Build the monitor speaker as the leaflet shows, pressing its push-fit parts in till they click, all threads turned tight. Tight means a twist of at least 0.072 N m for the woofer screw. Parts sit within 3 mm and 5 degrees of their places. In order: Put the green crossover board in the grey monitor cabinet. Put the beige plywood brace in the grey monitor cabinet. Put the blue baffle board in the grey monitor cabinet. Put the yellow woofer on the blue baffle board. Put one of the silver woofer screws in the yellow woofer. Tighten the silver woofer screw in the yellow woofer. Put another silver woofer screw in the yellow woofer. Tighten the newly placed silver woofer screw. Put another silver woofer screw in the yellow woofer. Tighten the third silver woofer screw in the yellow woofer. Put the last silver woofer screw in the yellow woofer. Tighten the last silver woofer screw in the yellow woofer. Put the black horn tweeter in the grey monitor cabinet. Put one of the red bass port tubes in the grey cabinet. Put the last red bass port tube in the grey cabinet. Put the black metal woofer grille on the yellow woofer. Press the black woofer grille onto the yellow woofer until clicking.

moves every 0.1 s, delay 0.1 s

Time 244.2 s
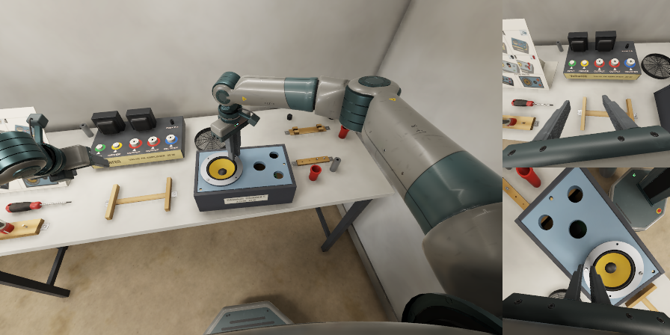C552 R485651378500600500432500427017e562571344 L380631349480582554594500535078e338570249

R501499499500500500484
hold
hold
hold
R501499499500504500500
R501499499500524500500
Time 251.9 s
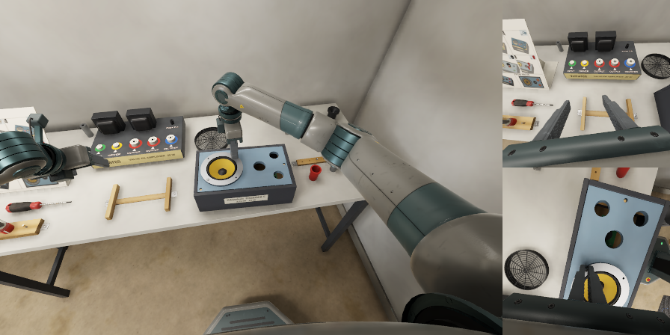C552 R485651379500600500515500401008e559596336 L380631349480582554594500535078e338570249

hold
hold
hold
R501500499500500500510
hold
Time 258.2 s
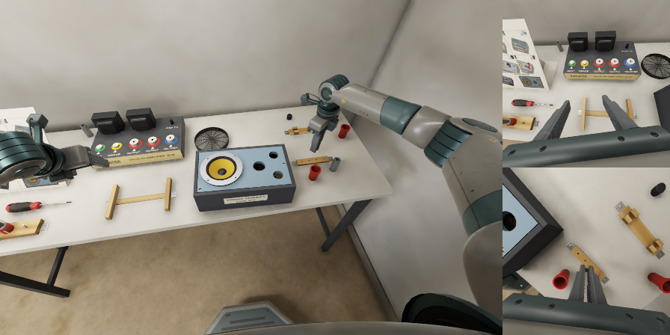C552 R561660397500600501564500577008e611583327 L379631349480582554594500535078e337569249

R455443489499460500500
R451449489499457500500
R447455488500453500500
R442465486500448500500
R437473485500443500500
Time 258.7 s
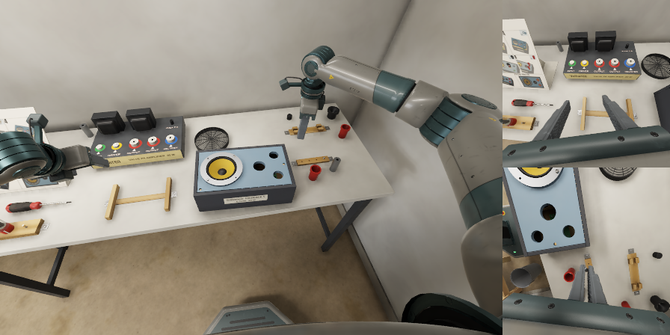C552 R543639393500600500513500599008e605574333 L379631349480582554594500535078e337570249

R433481484499440500500
R431487485499438500500
R430493485499437500500
R429498485500437501500
R430502484500437501500
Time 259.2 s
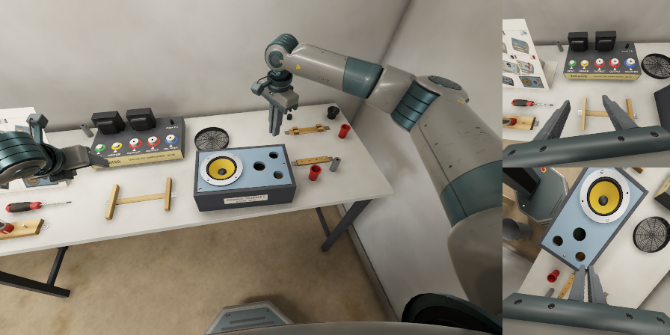C552 R517631387501600500438501578008e588569341 L379631349480582554594500535078e337569249

R430507484500437501500
R431510484501437501500
R431515484501438501500
R433519485501439501500
R435523486500441500500
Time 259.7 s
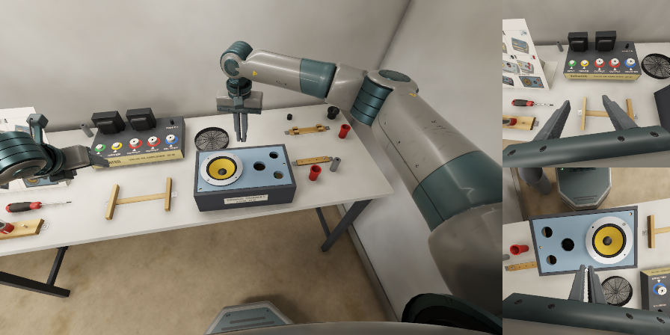C552 R489634382500600500400500504008e566568344 L380631349480582554594500535078e338569249

R439523486500445500500
R446522488501450500500
R458517490501461501500
R471512492501472501500
R484506495500484501500
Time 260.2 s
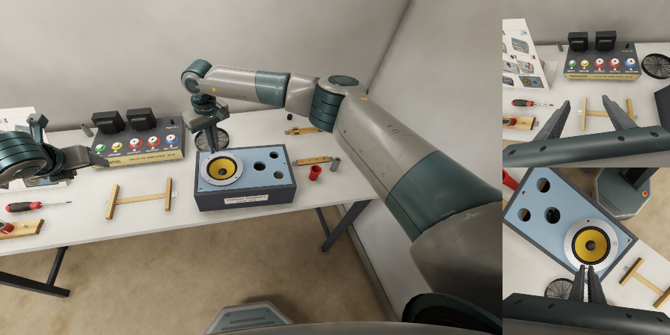C552 R466643377501600500422500437008e544571343 L380631349480582554594500535078e338570249

hold
hold
hold
hold
R500501499
R500503499
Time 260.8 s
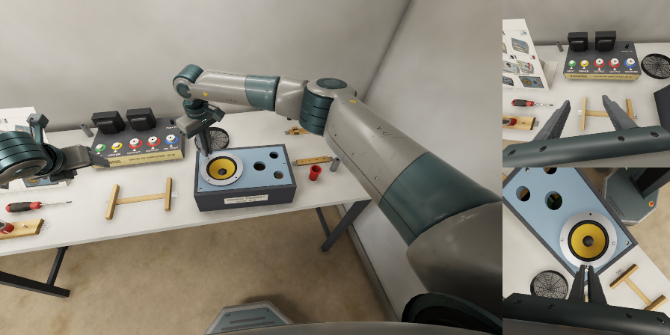C552 R462645376500600500432500427008e540571342 L380631349480582554594500535078e338570249

R501506498
R501508498
R501509498
R501508499
R501506499
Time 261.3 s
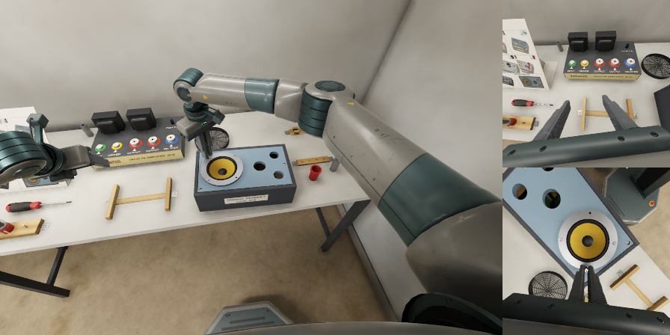C552 R461648376500600500432500427008e540573342 L380631349480582554594500535078e338570249

R501504499
hold
hold
hold
hold
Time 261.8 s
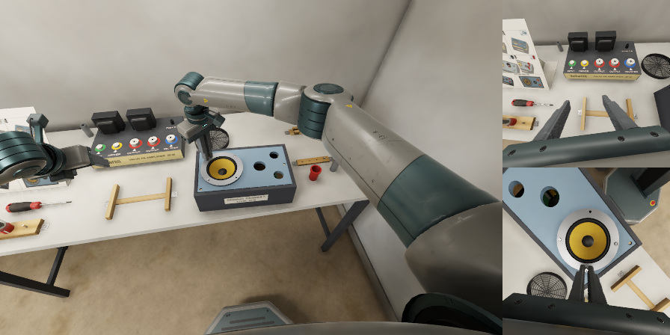C552 R461650376500600500432500427008e539574342 L380631349480582554594500535078e338570249

R501502499
R501504499
R501504499
R500502499499503502500
R500501499500523501500
R500501498500546501500e498511497
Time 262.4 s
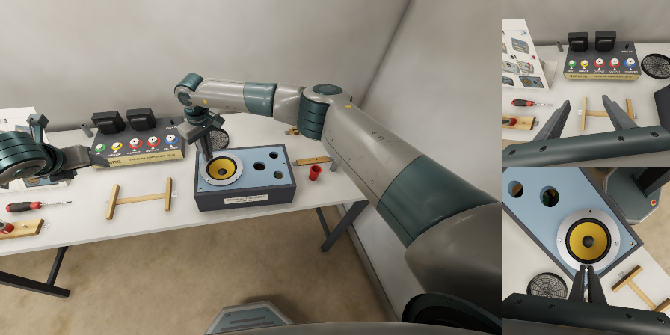C552 R461651376500600500431500428008e539574342 L380631349480582554594500535078e338570249

R500501498500564501500
R500500498500573501500
R500500498500576501500
R500500498500578501500
R500500498500578501500
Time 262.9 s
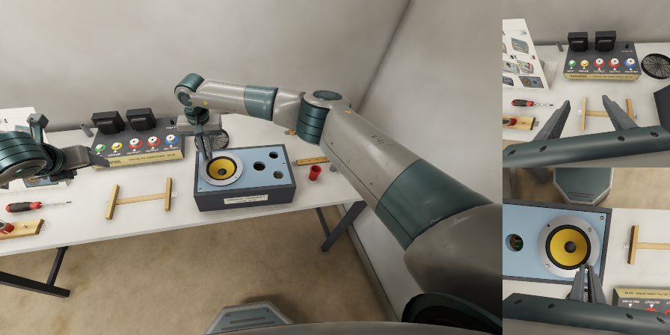C552 R461651376500600500400500505008e539577341 L380631349480582554594500535078e338570249

R500500498500578501500
R499500498500578501500
R499500498500578501500e496514495
R499500499500578501500
R499500499500578501500
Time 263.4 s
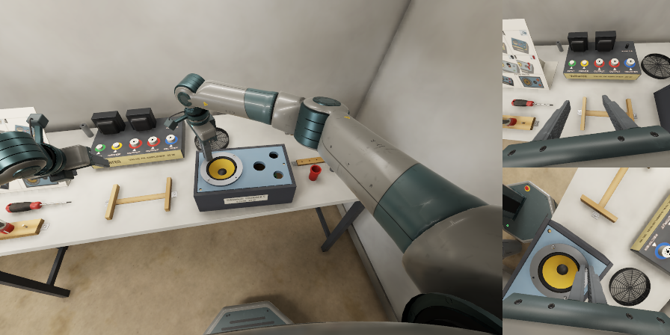C552 R462651376500600500454500589008e539580340 L380631349480582554594500535078e338570249

R499500499500578501500
R499500499500578501500
R499500499500578501500
R499500499500578501500
R499500499501578501500e492515494
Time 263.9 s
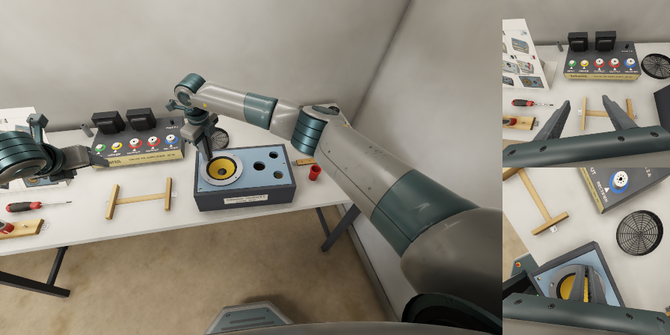C552 R462651376501600500554500584008e538585338 L380631350480582554594500535078e338570249

R499500500501578501500
R499500500501579501500
R499500500501579501500
R499500500500578501500
R500500500500578500500e489515491
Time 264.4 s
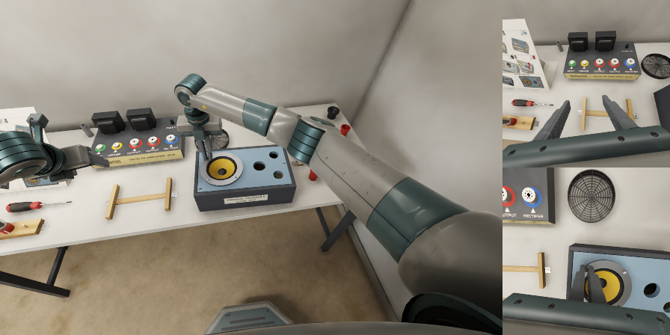C552 R461651376500600500600500495008e536591336 L380631350480582554594500535078e338570249

R500500500500578500500
R500500500501578500500
R500500500501578500500
R500500499501574500500
R500499499501555501500
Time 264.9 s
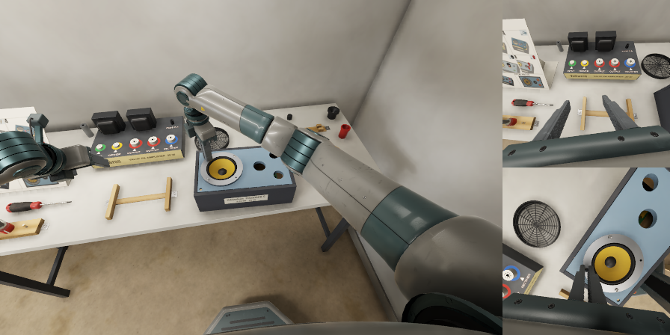C552 R461651376501600500546500411008e534596333 L380631350480582554594500535078e338570249

R500499499500529501510
R500498499500491501508
R500498499500459501500
R502497500500437500500
R502497499500428500500
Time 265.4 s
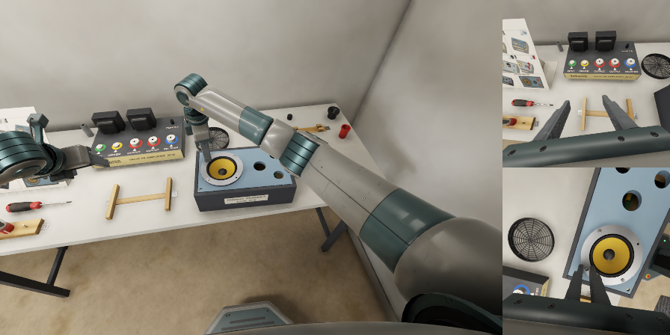C552 R461651376500600500536500407016e533598332 L380631349480582554594500535078e338570249

R502497500500424500500
R502499499500423500500
R501498499500423501500
R501499499500423501500
R501498499500423501500
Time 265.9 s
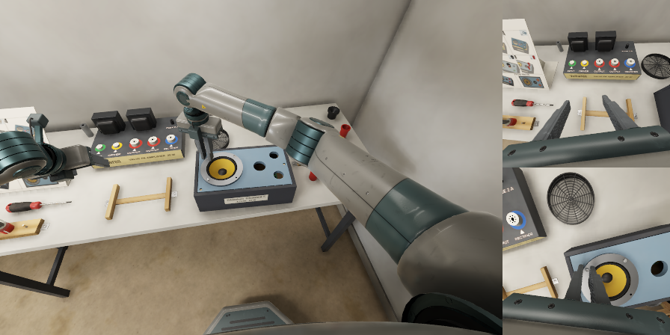C552 R461650376500600500598500482016e536591336 L380631349480582554594500535078e338570249

R501499499500423500500e502488504
R501499499500423500500
R501499498500423500500
R501498499500422500500
R501498499500422500500
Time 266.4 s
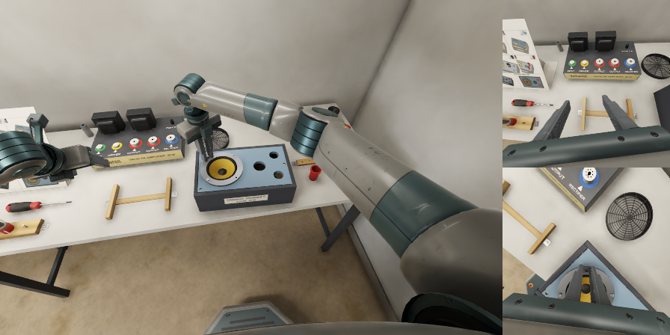C552 R461650376500600500565500576016e538586338 L380631349480582554594500535078e338570249

R502499499500422500500
R502499499500423500500
R502499499499423500500e498492502
R501499499499423500500
R501499499500423500500
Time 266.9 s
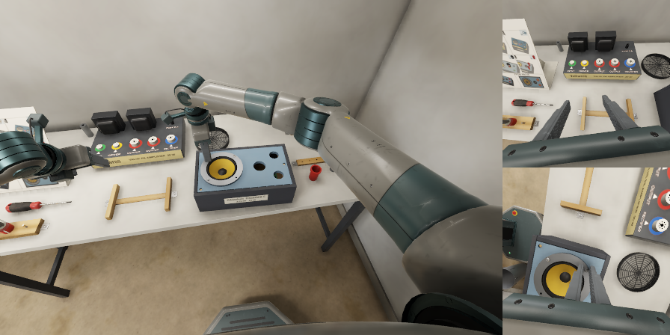C552 R461650376500600500466500594016e539581340 L380631349480582554594500535078e338569249

R501499499500423500500
R501499499500423500500
R501498499500422500500
R501498499500422500500
R501499499500422500500
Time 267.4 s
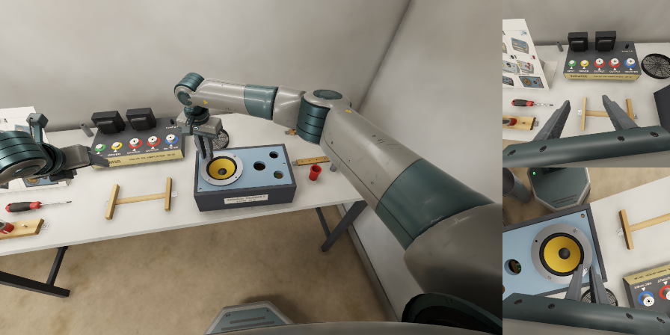C552 R461650376500600500402500518016e539577341 L380631349480582554594500535078e338569249

R501499499500423500500
R501499499500427500500
R502499498500446500500
R501499499500468500500
hold
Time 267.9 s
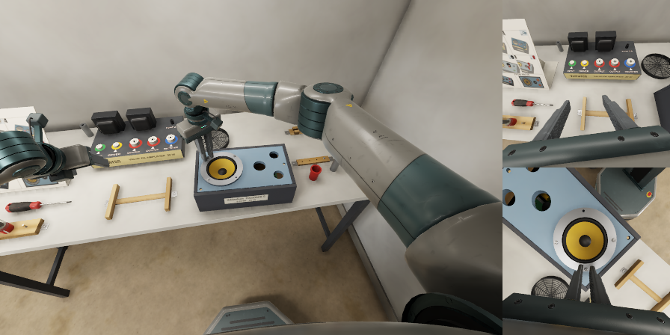C552 R461650376500600500427500431016e539573342 L380631349480582554594500535078e338569249

R501499499
hold
hold
R502499499500500500484
hold
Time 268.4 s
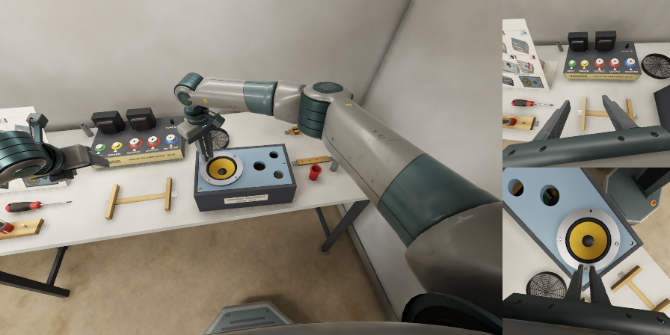C552 R461650376500600500432500426011e539573342 L380631349480582554594500535078e338569249

R501499498
hold
R501499498500504500500
R501499498500524500500e498507497
R501499498500546500500
R501499498500564500500
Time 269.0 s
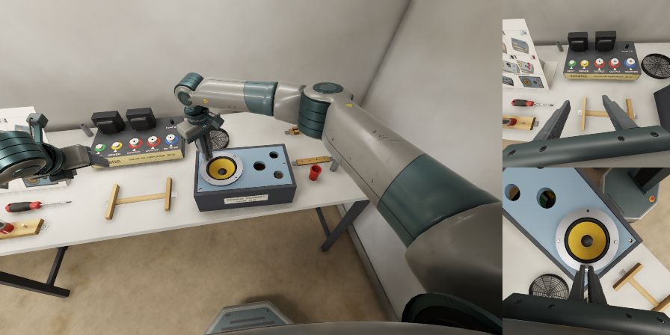C552 R461650376500600500424500435008e539573342 L380631349480582554594500535078e338570249

R501499498500573501500
R501499498500576501500
R500499498500578501500
R500499498500578501500
R500499498500578501500
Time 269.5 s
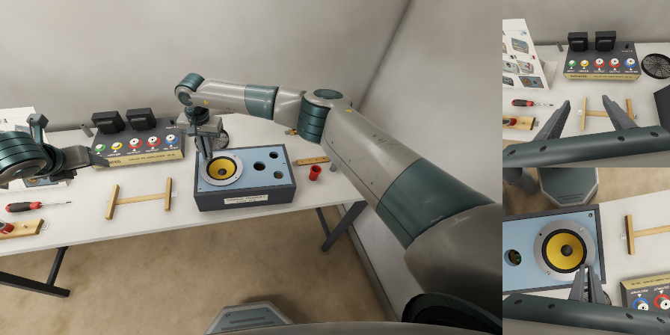C552 R462651376500600500403500526008e540577341 L380631349480582554594500535078e338569249

R499499498500578501500e495512496
R499499498500578501500
R499499498500578501500
R499499498500577501500
R499499499500577501500
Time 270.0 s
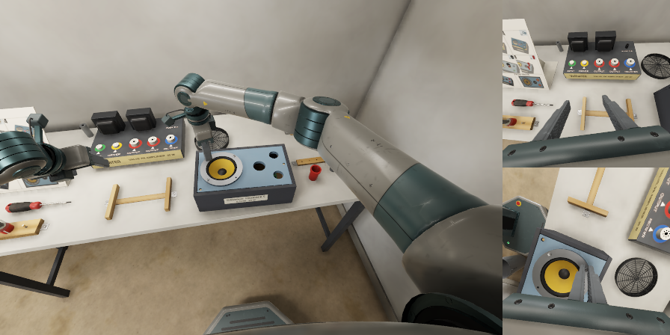C552 R462651376501600500475500597008e539580340 L380631349480582554594500535078e338569249

R499499499501577501500e495514495
R499498499501578501500
R499498500501578501500
R499498500501578501500
R499498500501578501500
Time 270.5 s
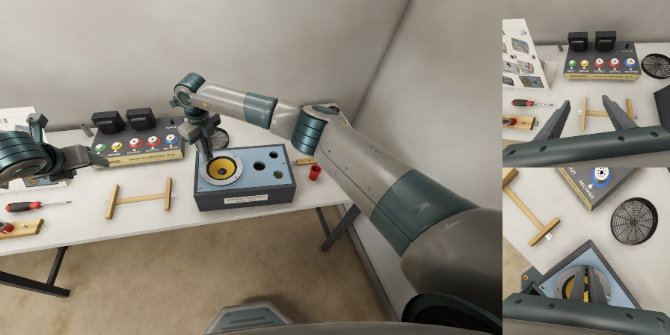C552 R462650376501600499571500571008e538585338 L380631349480582554594500535078e338569249

R499498500501578501500
R499498500501578501500e493516492
R499498500501578500500
R500498500501578500500
R500498500501578500500
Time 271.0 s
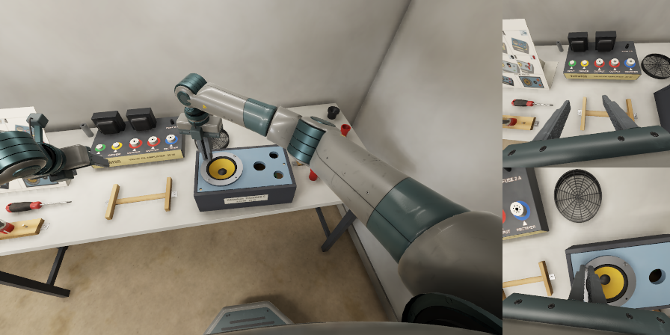C552 R462651376500600500597500474008e537591336 L380631349480582554594500535078e338570249

R500498500501578500500
R500498500501578500500
R501498500500574500500
R501498500500554501500
R501498500500528501510
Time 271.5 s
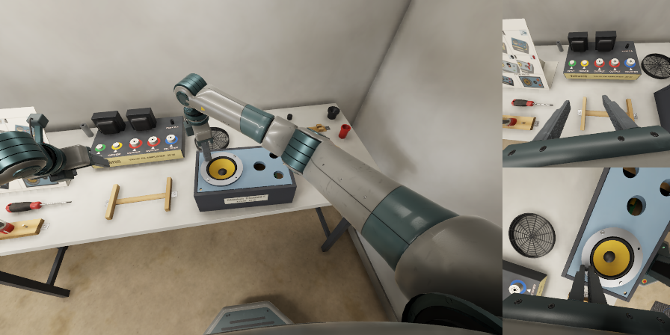C552 R461651376500600500527500404008e534596333 L380631349480582554594500535078e338570249

R501498499500490500508
R501498499500458500500e501491504
R502498499500437500500
R502498500500427500500
R502499499500424500500
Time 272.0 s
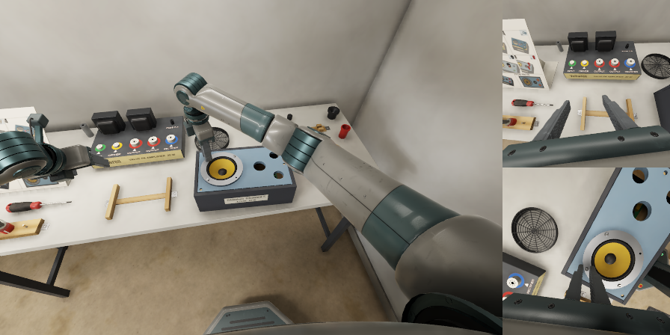C552 R461650376500600500553500415016e534595333 L380631349480582554594500535078e338570249

R501499499500423501500
R501499498500423501500
R501499499500423501500
R501499499500423500500e500487505
R501498499500422500500
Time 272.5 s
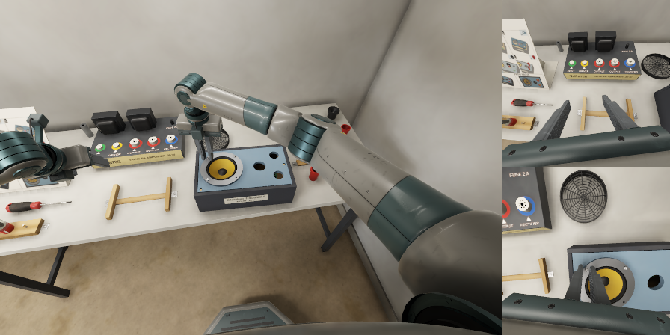C552 R461651376500600500600500503016e537589337 L380631349480582554594500535078e338570249

R501498499500422500500
R501498499500422500500
R502499499500423500500
R501499499500423500500
R502499499500423500500
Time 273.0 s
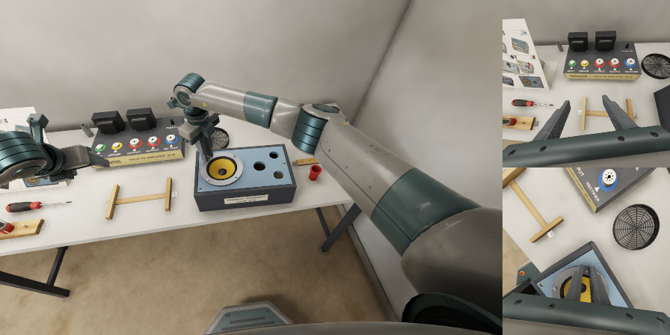C552 R461650376500600500547500588016e538584339 L380631349480582554594500535078e338570249

R501499499499423501500e499492502
R502499499499423500500
R501498499500423500500
R501498499500422500500
R501499498500422500500
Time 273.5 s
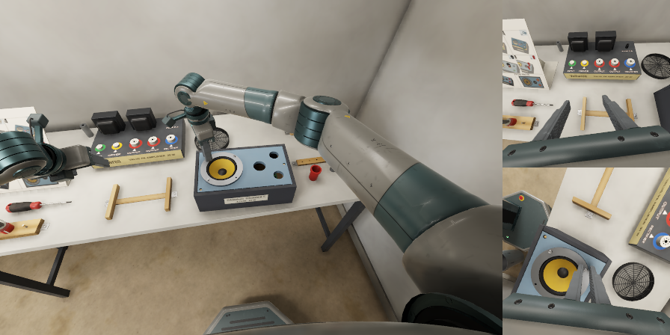C552 R461650376500600500448500585016e539580340 L380631349480582554594500535078e338570249

R501499499500422500500
R501499499500423500500
R501499499500423500500
R501499499500423500500
R501499499500423500500e497496500
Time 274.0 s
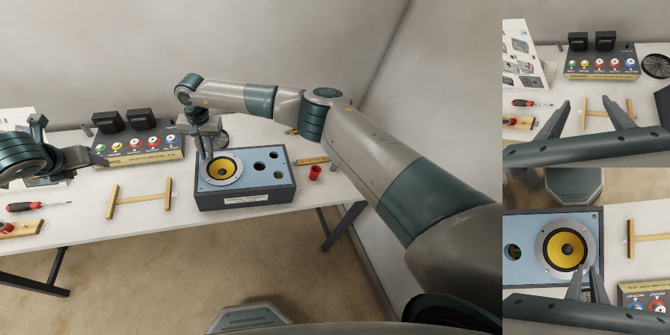C552 R461651376500600500400500497016e539576341 L380631349480582554594500535078e338570249

R502499499500426500500
R502499498500446500500
R501499499500468500500
hold
hold
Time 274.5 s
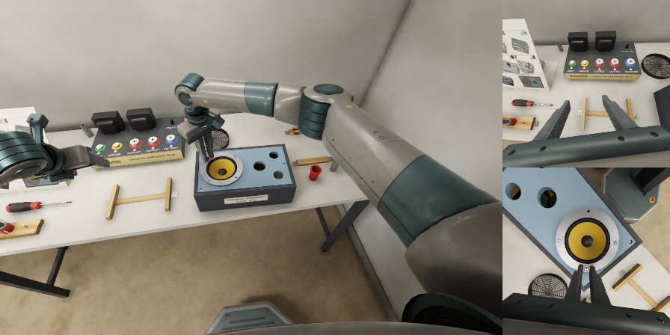C552 R461651376500600500431500428016e540574342 L380631349480582554594500535078e338570249

hold
hold
R502499499500500500484
hold
R501499498
hold
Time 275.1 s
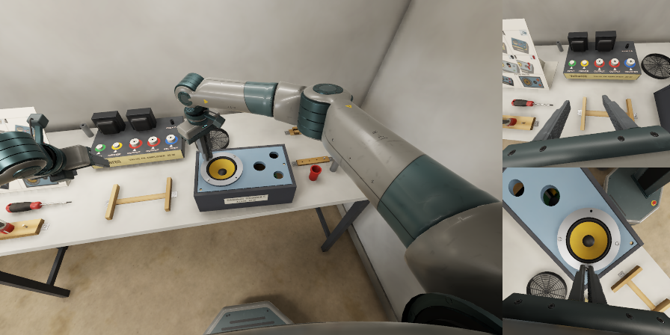C552 R461651376500600500432500426007e539574341 L380631349480582554594500535078e338570249

R501499498500504500500
R501499498500524500500
R501499498500546500500
R501499498500564500500
R501499498500573501500
R501499498500576501500
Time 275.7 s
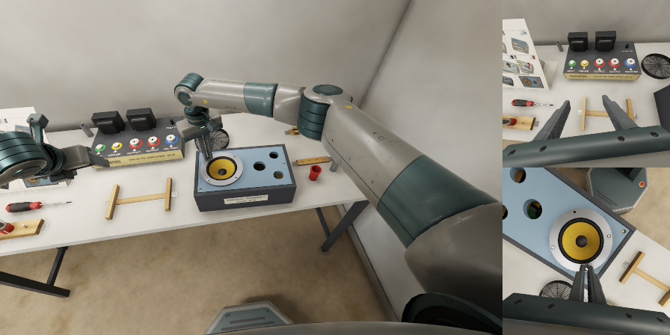C552 R461651376500600500410500456007e539575341 L380631349480582554594500535078e338570249

R500499498500578501500e497511497
R500499498500578501500
R500499498500578501500
R499499498500578501500
R499499498500578501500
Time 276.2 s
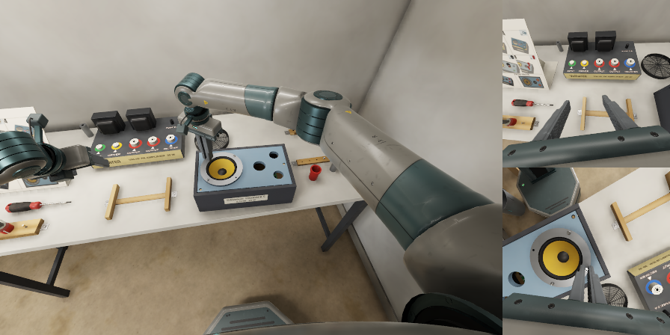C552 R462650376500600501416500554007e539578341 L380631349480582554594500535078e338569249

R499499498500578501500
R499499498500578501500e495513495
R499499499500578501500
R498499499500578501500
R498499499500578501500
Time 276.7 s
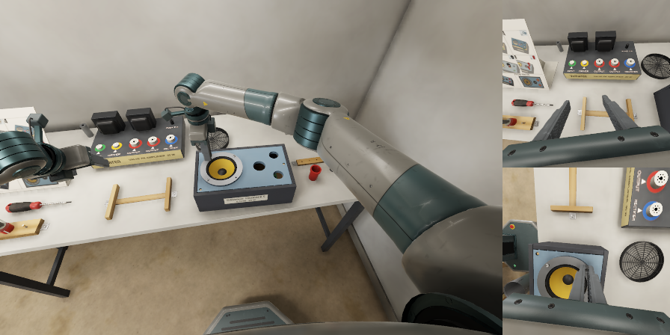C552 R462651376501600500505500600007e538582339 L380631349480582554594500535078e338570249

R498499500501578501500
R499499500501578501500
R499499500501578501500e495515494
R499499500501578501500
R499499501501578501500
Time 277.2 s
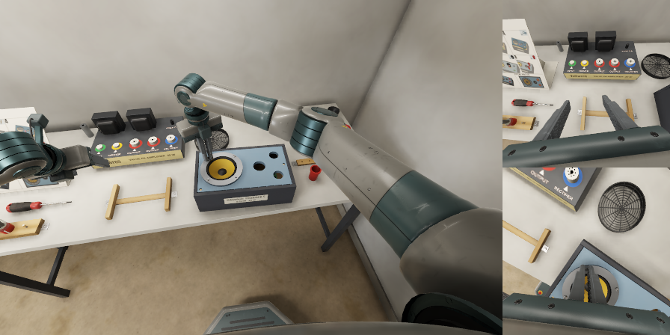C552 R462651376501600499589500546007e537586338 L380631350480582554594500535078e338570249

R499499501501578501500
R500499501501578500500
R500499501501578500500e491516491
R500499501501578500500
R500499500501578500500
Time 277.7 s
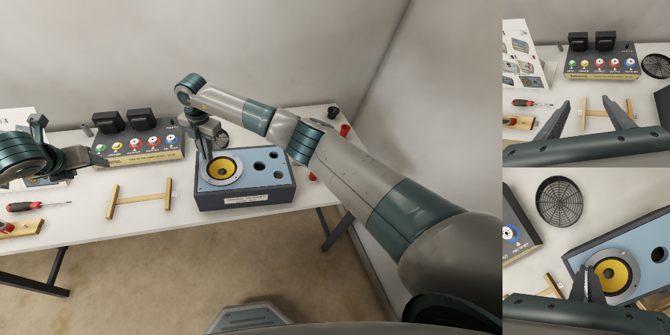C552 R461651376500600499584499446007e536592335 L380631350480582554594500535078e338570249

R501499500501575500500
R501498500501555500500
R501498500501529500510
R501498500500490500509
R502498499500459500500
